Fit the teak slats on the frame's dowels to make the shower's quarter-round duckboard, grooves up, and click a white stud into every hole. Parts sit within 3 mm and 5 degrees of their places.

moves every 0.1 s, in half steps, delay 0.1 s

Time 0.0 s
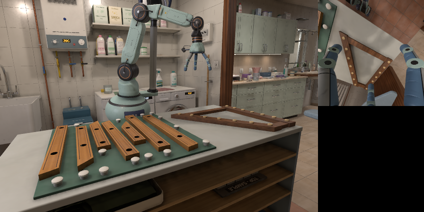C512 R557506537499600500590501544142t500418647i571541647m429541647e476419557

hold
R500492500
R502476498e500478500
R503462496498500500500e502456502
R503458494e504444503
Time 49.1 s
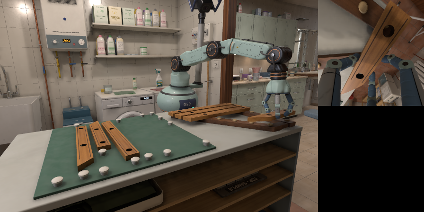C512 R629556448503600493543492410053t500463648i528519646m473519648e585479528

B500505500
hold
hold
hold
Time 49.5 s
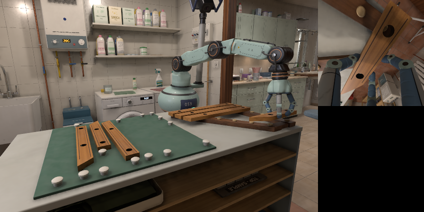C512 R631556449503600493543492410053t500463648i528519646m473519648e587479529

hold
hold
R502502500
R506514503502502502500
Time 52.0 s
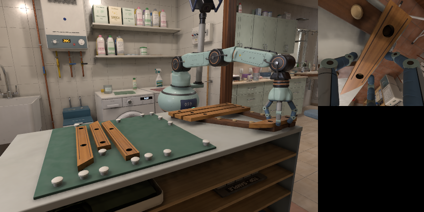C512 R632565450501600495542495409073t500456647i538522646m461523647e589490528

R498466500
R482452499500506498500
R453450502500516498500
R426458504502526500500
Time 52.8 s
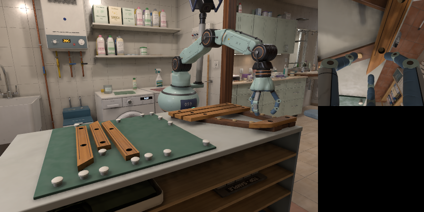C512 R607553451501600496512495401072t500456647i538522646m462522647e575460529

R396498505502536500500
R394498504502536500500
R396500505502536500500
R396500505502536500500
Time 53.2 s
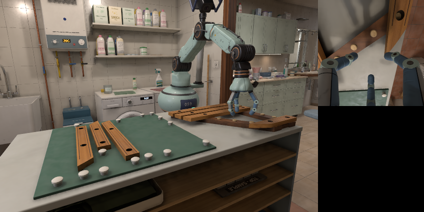C512 R587553452501600496488497401072t500456647i538522646m462522647e567453530

R396500505502536500500
R396498505502536500500
R398498505502534500500
R398498505502534500500
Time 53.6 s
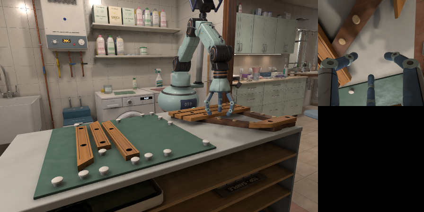C512 R561553453500600498459498409072t500456647i538522646m462522647e553447530

R396500505502536500500
R394500504502536500500
R396500505502536500500
R394500504502536500500
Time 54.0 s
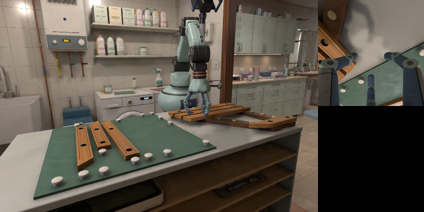C512 R538553454500600499436499423072t500456647i538522646m462522647e542446531

R396500505500536500500
R396504505500536502500
R398510505502536502500
R410514505502530500500
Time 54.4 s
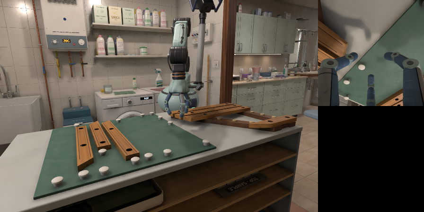C512 R516554456500600500417500444072t500456647i538522646m462522647e531448530

R433514503500522500500
R459512501500514502500
R484506499500506502500
hold
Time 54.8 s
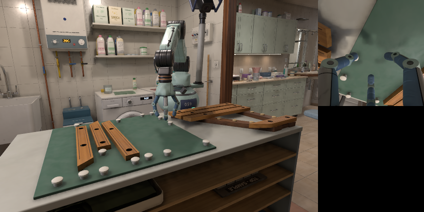C512 R506556456500600500411500454072t500456647i538522646m462522647e526450530

R500500500
hold
B500499500
B500495500
R500500500 B500491500
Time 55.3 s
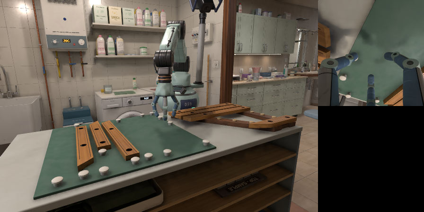C512 R505556456499600500411499454072t500456647i538522646m462522647e525450529

B500486500
B500481500
B500476500
B500473501
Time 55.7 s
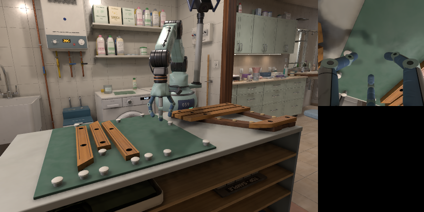C512 R500556453499600500411499454072t500456647i538522646m462522647e521450527

B500470501
B499467500
B499466500
B500464500
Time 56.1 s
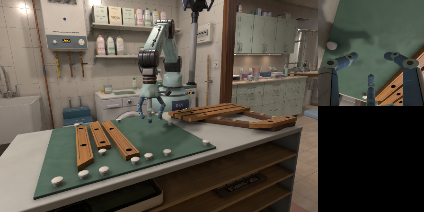C512 R486556447499600500411499453072t500456647i538522646m462522647e506450520

B500463501
B500463501
B500464500
B500465500
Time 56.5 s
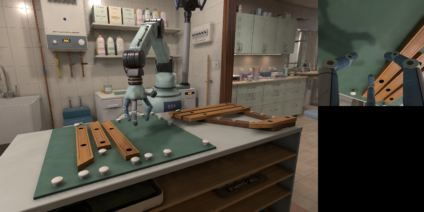C512 R471556440499600500412499453072t500456647i538522646m462522647e491450513

B499466500
B499469501
B500471501
B500474500
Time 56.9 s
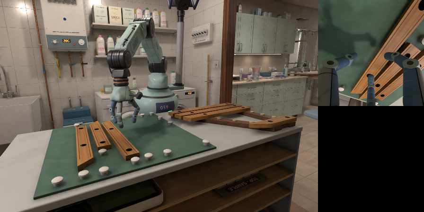C512 R460556434499600500412499453072t500456647i538522646m462522647e481450509

B500479500
B500483500
B500488500
B500493500
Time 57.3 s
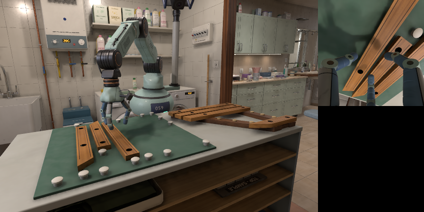C512 R452556430499600500412499453072t500456647i538522646m462522647e472450504

hold
hold
hold
hold
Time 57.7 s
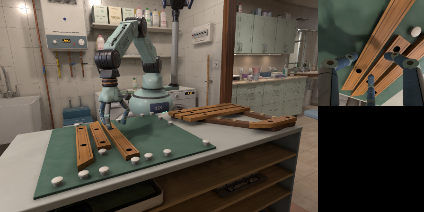C512 R452556430499600500412499453072t500456647i538522646m462522647e471450504

hold
R500516500t500499500i501501500m499500500
R502532500
R502540498
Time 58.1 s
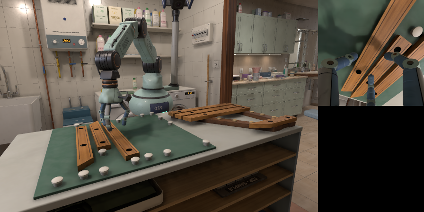C512 R452559430499600500412499453073t500456647i538522646m462522647e471452503

R500536498t500499500
R500530500
R500520500
R500512500
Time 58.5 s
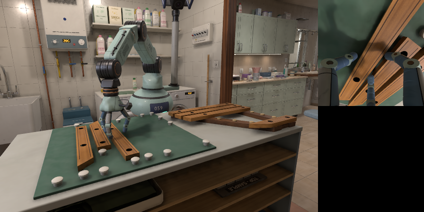C512 R452566430499600500412499453074t500455647i539523646m461522647e471456501

hold
R504502503
R509500506
R511500506i500499500
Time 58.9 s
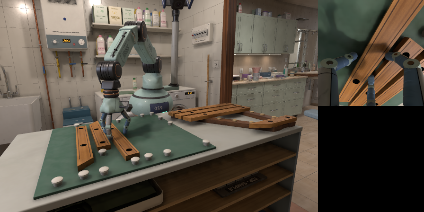C512 R452566430499600500412499453074t500455647i539524646m461523647e471456501

R509502506
R502504500
R496506497i500497501
R494506497
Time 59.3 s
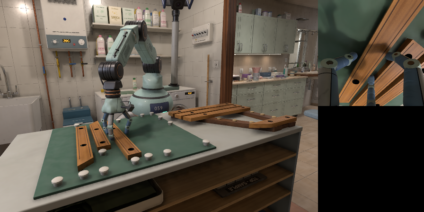C512 R453567431499600500412499453075t500455647i539523646m461523647e472455501

R494504497i500499500
Ri500501500
R500500500
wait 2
Rt500511500i491495500m508495500
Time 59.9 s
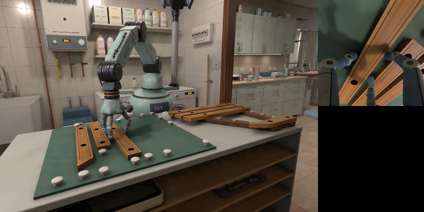C512 R453568430499600500412499453074t500455647i539522647m461522647e471456501

Rm510495500
Rm509495500
Rt500511499i494496499m506496499
Rt500514498i492493498m507494499
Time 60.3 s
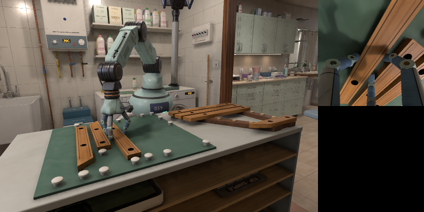C512 R453567430499600500412499453059t500462647i532520647m469520647e471456501

Rt500518496i491490497m509492498
Rt500520495i490487496m510488497
Rt500521493i490484495m509485496
Rt500523492i490481494m508483495
hold
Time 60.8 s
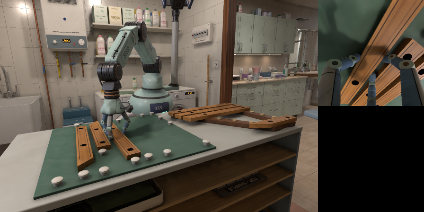C512 R452567430499600500412499453055t500464648i529520647m472520647e471456501

hold
R500490500
R502476500
R506452503
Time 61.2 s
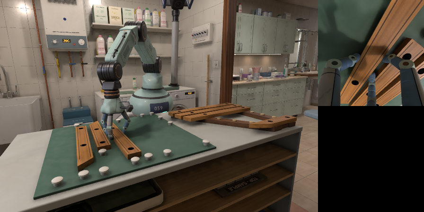C512 R453566430499600500412499453054t500463648i529519646m472519647e471456501

R517432507500496500500
R548442516500484500500
R578468529502474500500
R600486535502470500500
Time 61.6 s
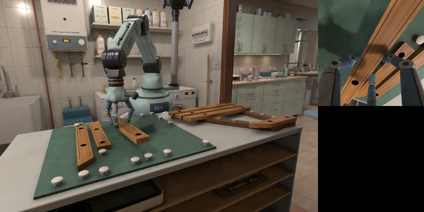C512 R462555434499600500417499444054t500463648i529519646m472519647e477445506

R603494538500468500500
R603500538500468500500
R601500537502468498500
R603500538502468498500
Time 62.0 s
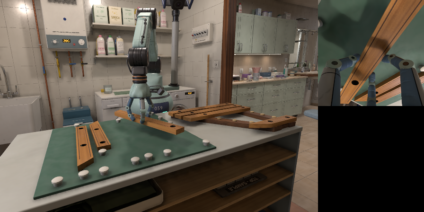C512 R482554441498600500431499428054t500463648i529519646m472519647e486439510

R603500538500468498500
R605500538500468500500
R601498537502468500500
R601500539502468498500
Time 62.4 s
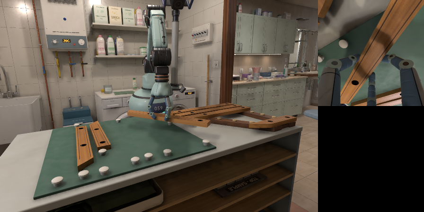C512 R504554449498600500450499413054t500463648i529519646m472519647e497434514

R605500538500468498500
R603500538500468498500
R603500538502468500500
R603500538502468500500
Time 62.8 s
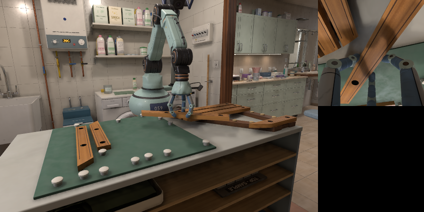C512 R529555458499600500476500403054t500463648i529519646m472519647e510432519

R605498538500466498500
R603498540500468498500
R603500540500468498500
R601500537500468500500
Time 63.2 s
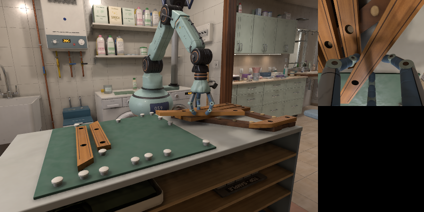C512 R549555466499600500497500400054t500463648i529519646m472519647e519433522

R603500538500468500500
R605500538502468498500
R601500537502468498500
R601506537500468498500
